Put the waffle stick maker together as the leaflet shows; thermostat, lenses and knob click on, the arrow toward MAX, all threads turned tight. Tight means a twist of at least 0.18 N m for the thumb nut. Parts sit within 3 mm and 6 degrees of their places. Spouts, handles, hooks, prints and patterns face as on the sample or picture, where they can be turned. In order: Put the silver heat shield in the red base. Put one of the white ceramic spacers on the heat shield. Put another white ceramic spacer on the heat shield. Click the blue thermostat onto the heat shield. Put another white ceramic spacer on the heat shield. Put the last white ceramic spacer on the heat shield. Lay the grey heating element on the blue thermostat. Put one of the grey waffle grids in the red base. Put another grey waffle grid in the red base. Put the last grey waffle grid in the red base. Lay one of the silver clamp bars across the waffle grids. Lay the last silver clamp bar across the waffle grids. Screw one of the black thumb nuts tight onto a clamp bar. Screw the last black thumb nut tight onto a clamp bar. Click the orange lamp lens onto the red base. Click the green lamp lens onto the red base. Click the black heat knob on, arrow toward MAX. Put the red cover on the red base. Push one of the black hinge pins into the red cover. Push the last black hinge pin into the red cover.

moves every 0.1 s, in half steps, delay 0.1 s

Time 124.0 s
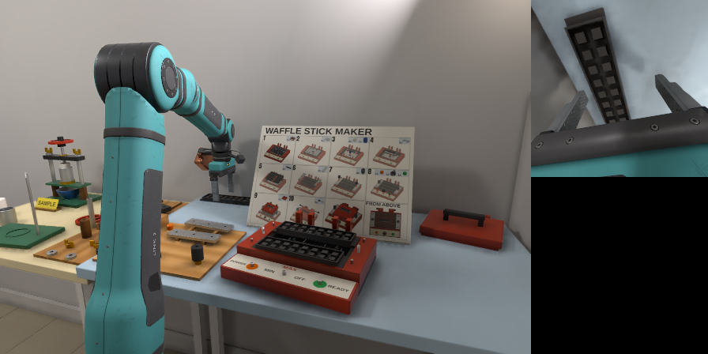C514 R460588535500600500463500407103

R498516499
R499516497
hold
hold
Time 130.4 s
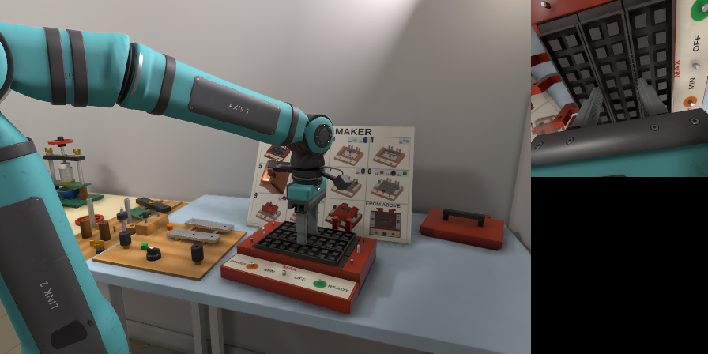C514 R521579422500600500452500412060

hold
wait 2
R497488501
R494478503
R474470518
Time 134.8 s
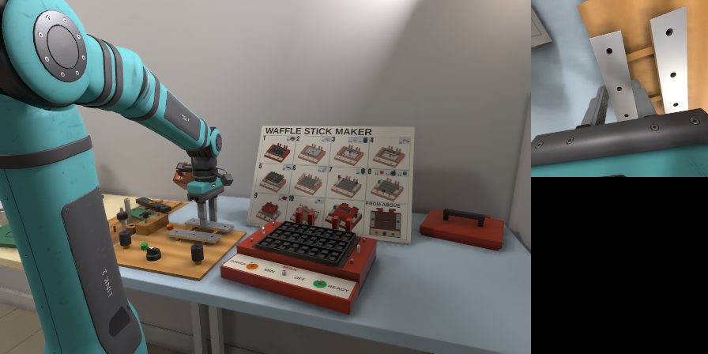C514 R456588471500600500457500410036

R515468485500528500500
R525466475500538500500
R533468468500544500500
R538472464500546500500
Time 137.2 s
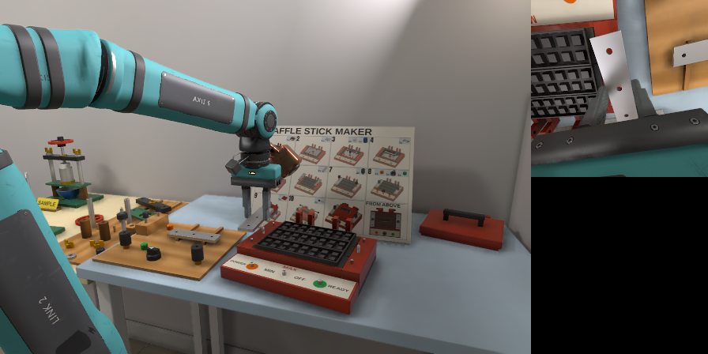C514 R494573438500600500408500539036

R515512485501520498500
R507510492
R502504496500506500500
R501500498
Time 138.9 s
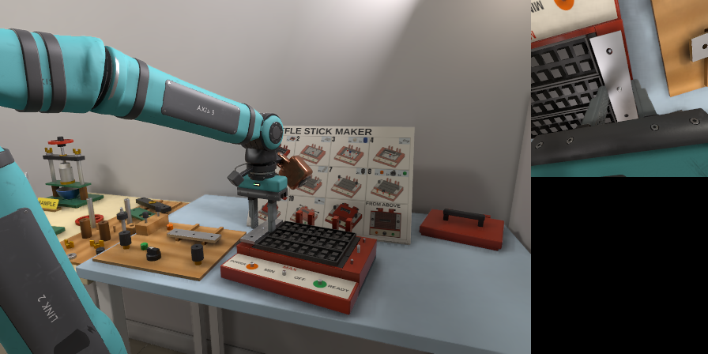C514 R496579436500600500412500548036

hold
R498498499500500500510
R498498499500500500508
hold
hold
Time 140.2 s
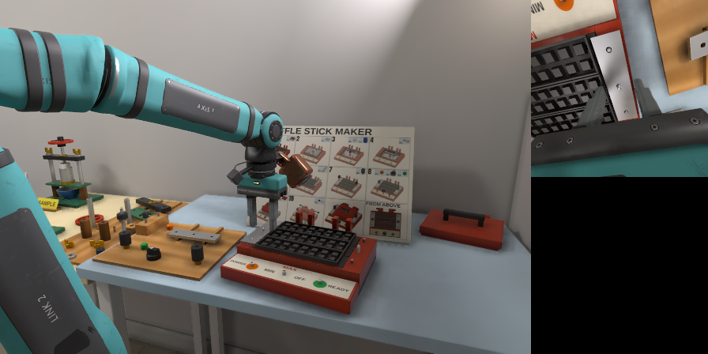C514 R495577437500600500414500550044

R453478515500540500500
R444482519500546500500
R438488521500548500500
R434490521500550500500
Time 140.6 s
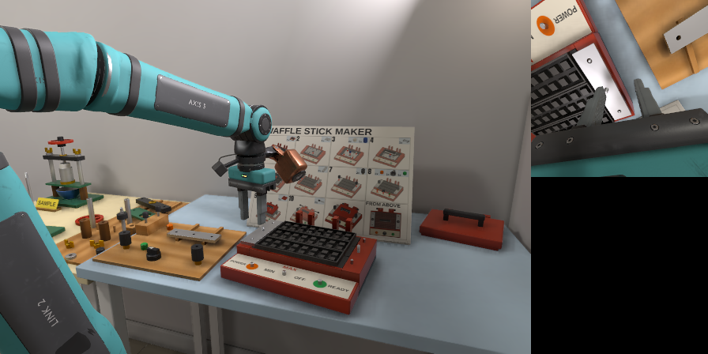C514 R487574439500600500428501569044

R434494521500550500500
R434494521502552501513
R434496521502552501500
R433498522502550501500
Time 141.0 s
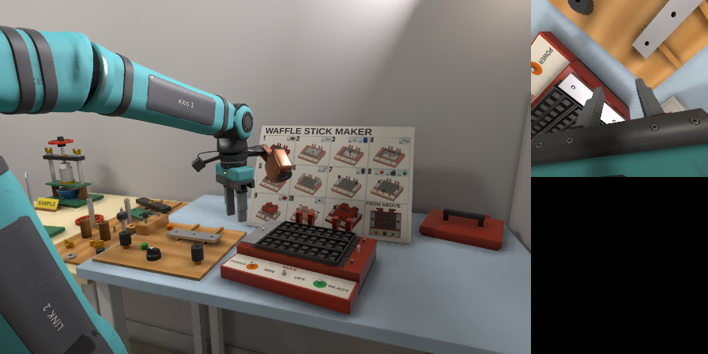C514 R478574443501600500447501585057

R433500522500550500500
R433502522499550502500
R434504521499552502500
R434506521501552503500
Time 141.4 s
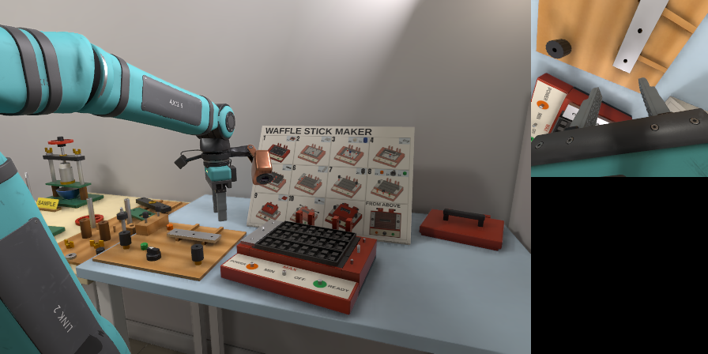C514 R466574447501600499476501597057

R436510522502550501500
R437516520502550501500
R441524520500550500500
R445532518500550500500
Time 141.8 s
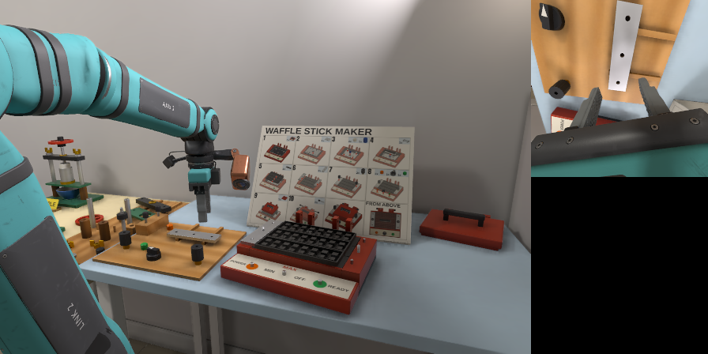C514 R456577450501600500504500600057

R456538514500548500500
R467544509502544501500
R482540504501534503500
R490532501501522503500
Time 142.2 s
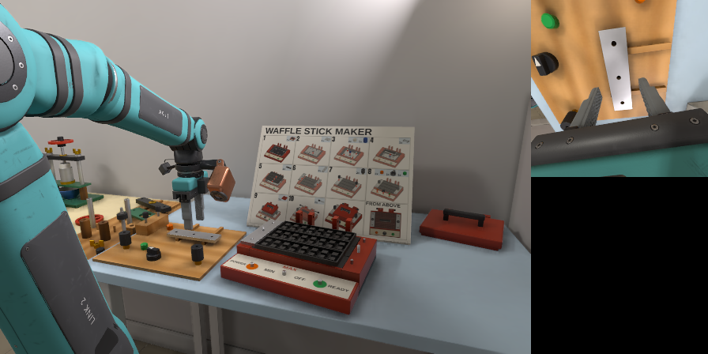C514 R450583453501600500529500596057

R496518498
R498510499500504500500
hold
hold
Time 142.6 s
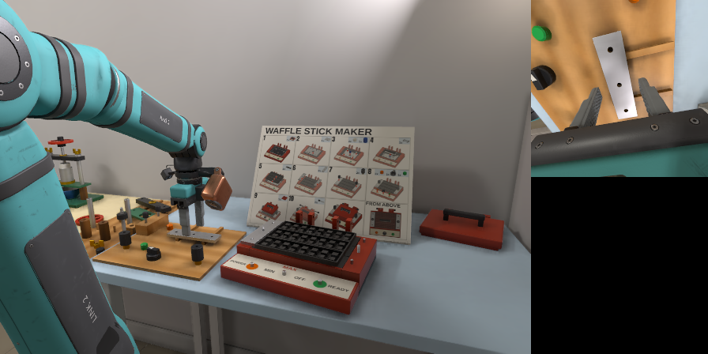C514 R450586453500600500534500594057

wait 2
R499504497
R500510496
R500514496
R499516497
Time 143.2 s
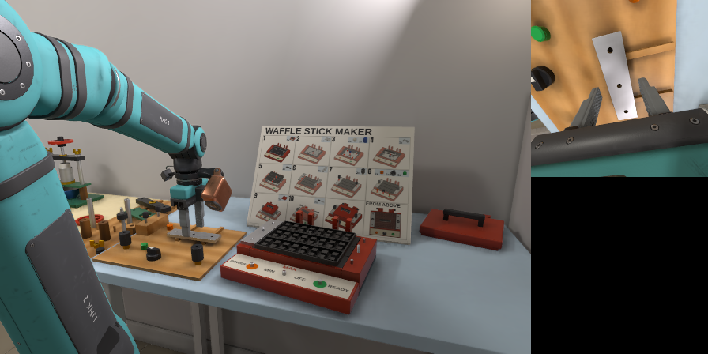C514 R450587453500600500533500594057

hold
hold
hold
R501498498500500500460
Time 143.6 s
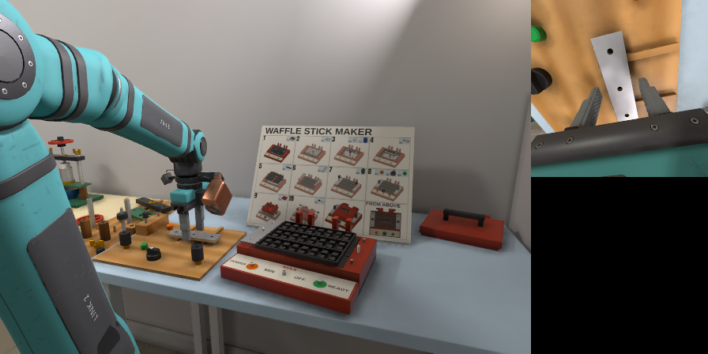C514 R450589453500600500533500594057

R501498498500500500460
R501498498500500500464
hold
hold
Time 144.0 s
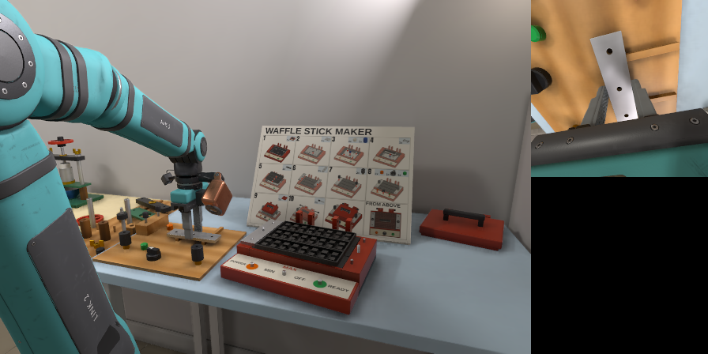C514 R450589453500600500533500594036

hold
R501486498500498500500
R502470496500494500500
R514442492500484500500
R532422483500472500500
R562416470500460500500
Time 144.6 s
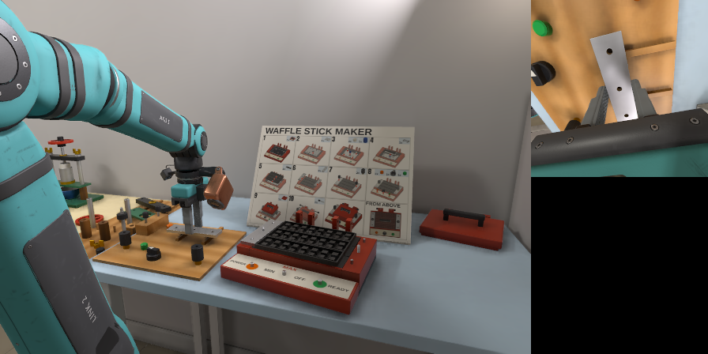C514 R451582452500600500527500596036

R589424458500454500500
R611444447500450500500
R623462442501450498500
R630480439501450498500
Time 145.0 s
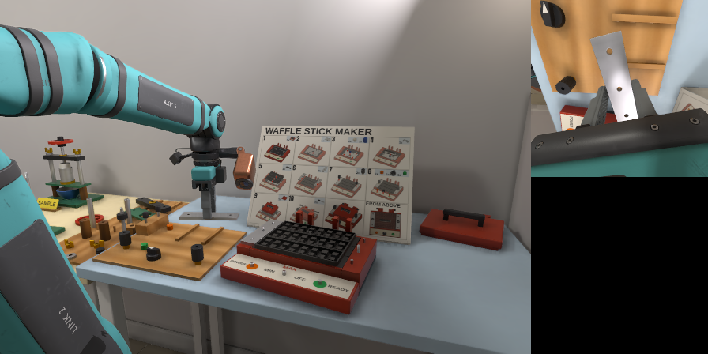C514 R467572445499600500501500600036

R630488437499448497500
R633494436499448497500
R633496436499448497500
R633498436499450497500
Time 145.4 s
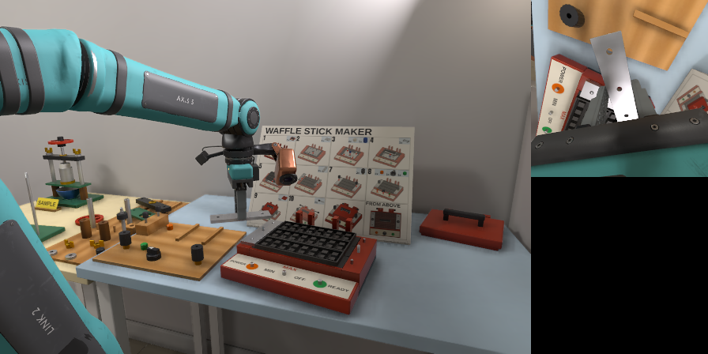C514 R488571435499600500472500596036

R633498436499450497500
R633498436499448497500
R633498436499448497500
R633500436499448497500
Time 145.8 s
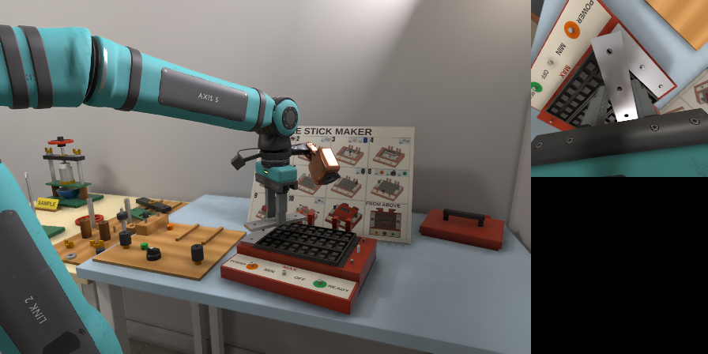C514 R509571426500600500447500584036

R635500437499448497500
R635502437499448497500
R632502438500450500500
R624506440500452500500
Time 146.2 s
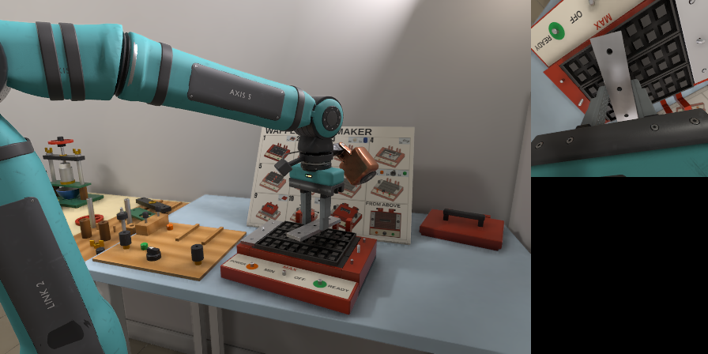C514 R530571416500600500425500566036

R611510447500456500500
R581518460499466497500
R553520474499478497500
R524516486
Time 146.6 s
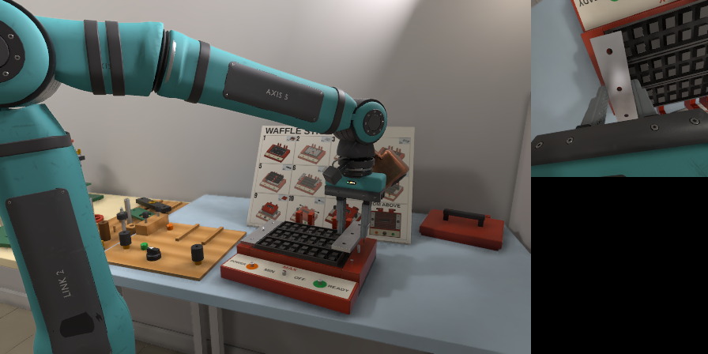C514 R545573409500600501413500549036

R508508493
hold
hold
hold
R498500499
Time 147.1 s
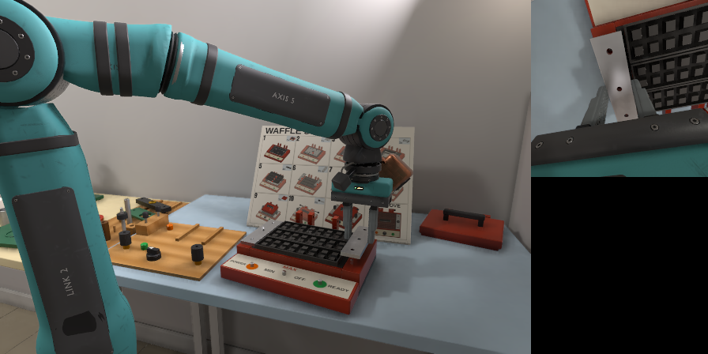C514 R546575409501600500412500548036

R498506499
R498510499
R498512499
R498512499
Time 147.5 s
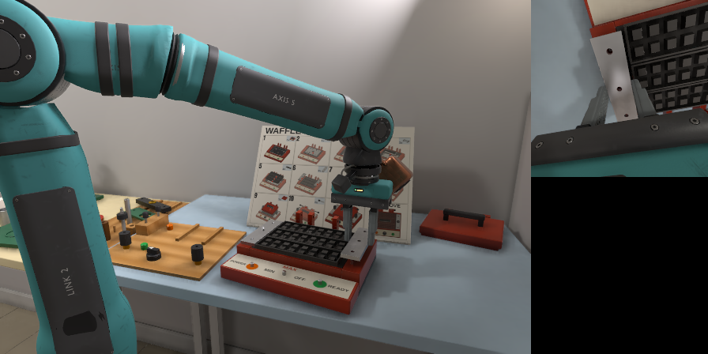C514 R546576409501600500412500548036

R498512499
R498512499
R498512499
R498508499
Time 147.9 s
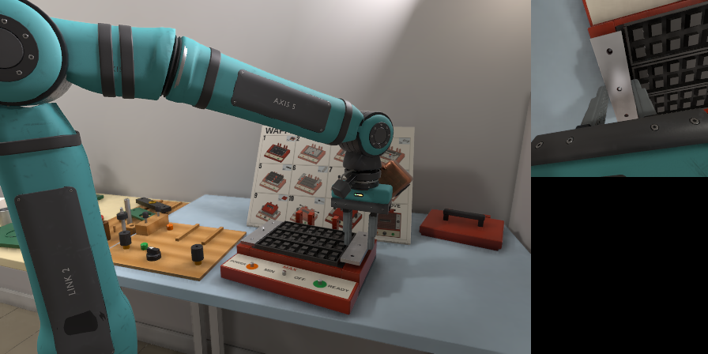C514 R546579409501600500412500548036

hold
R499500497
hold
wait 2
R498498499500500500510
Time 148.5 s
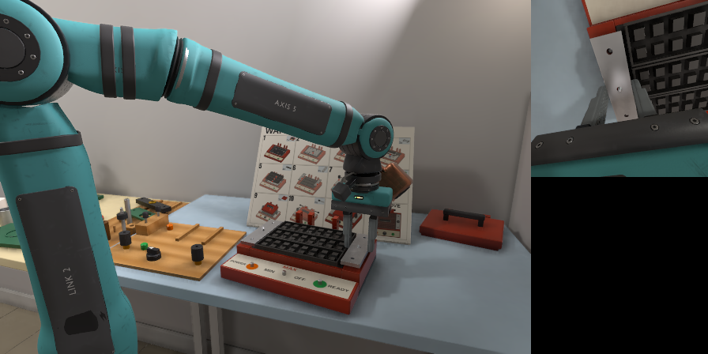C514 R546580409500600500412500548036

R498498499500500500508
hold
hold
hold
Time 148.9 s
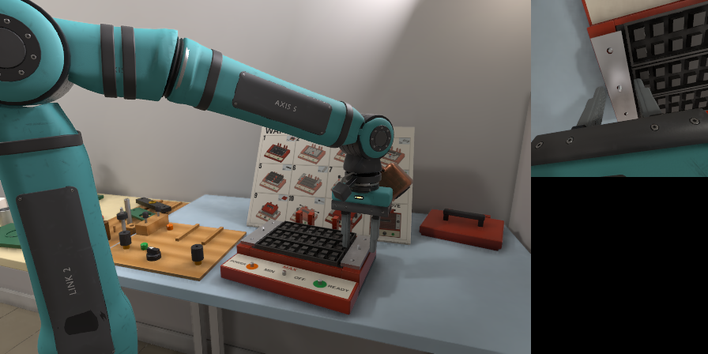C514 R546580409500600500412500548044

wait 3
R496500498
hold
hold
R496488498500498500500
R491478500500494500500
R469462503500484500500
R442454507500474500500
R410458510500464500500
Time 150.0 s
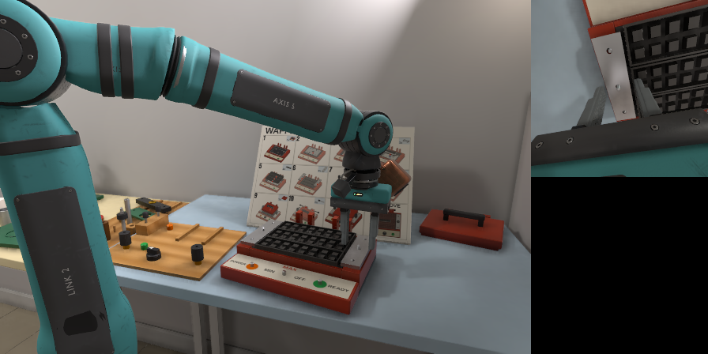C514 R544576409500600500410500544044

R389466512500458500500
R374478513500454500500
R369486515500452500503
R366492515500452500500
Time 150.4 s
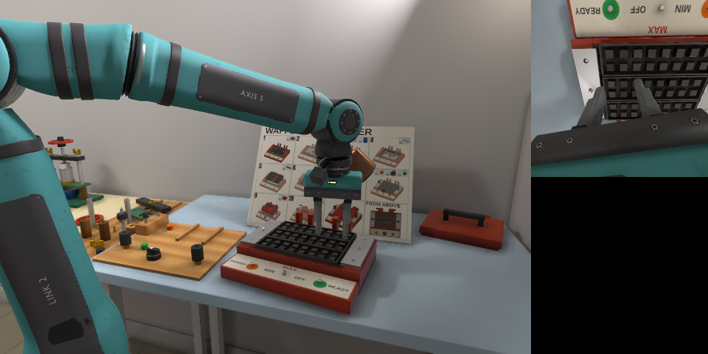C514 R527571411501600500402501522044

R368496516502452501500
R368498516501452503500
R368500516501452503500
R368498516501452503500
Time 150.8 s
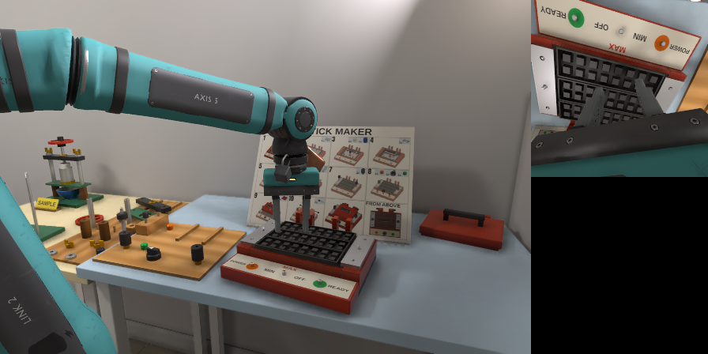C514 R506571414501600500400501495047

R368500516502452501500
R369500515502452501500
R369502515501452503500
R370506515501452503500
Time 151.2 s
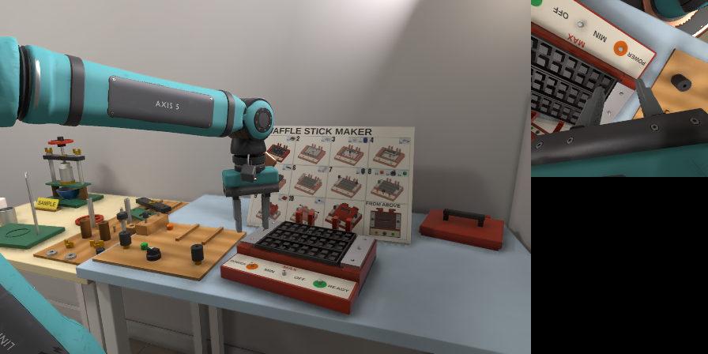C514 R485571417501600500405501469047

R373514515501454503500
R385524514501456503500
R400536511501460503500
R429540509501470503500
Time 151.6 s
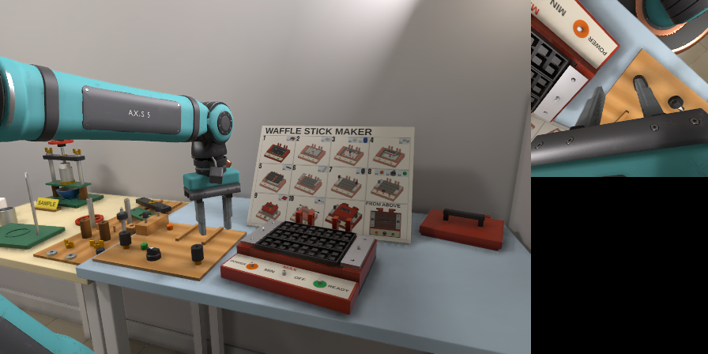C514 R466573419501600500416500446047

R459538505501480503500
R482526504
hold
R497504501500498500500
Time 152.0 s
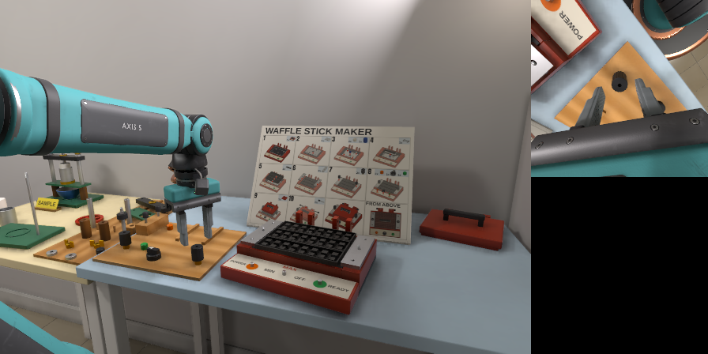C514 R459579420500600500423500437047

hold
hold
R500500500
R500504500
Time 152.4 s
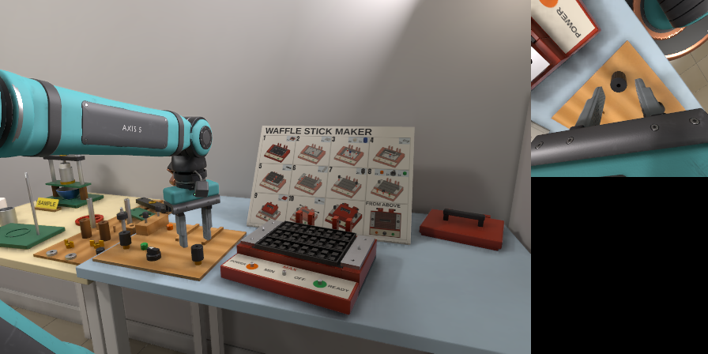C514 R458579420500600500423500436047

R500510500
R500518500
R500528500
R500534500
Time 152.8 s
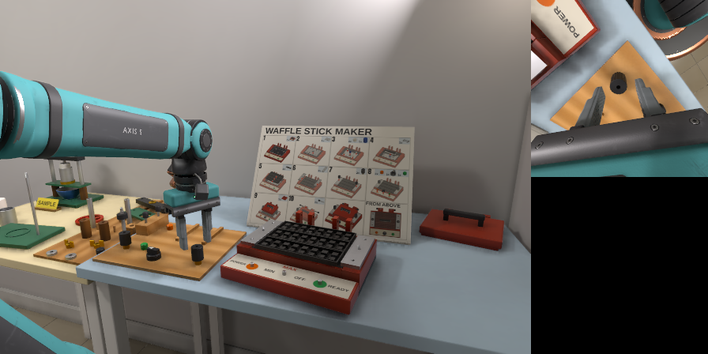C514 R458582420500600500423500436047

R500532500
R500524500
R500514500
hold
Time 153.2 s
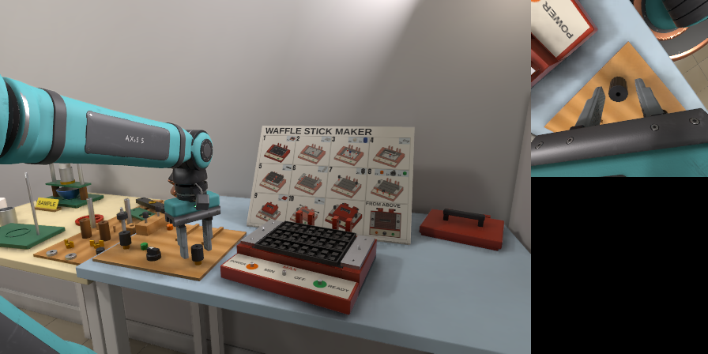C514 R458587420500600500423500436047

hold
hold
R500498500500500500460
R500498500500500500460
R500498500500500500460
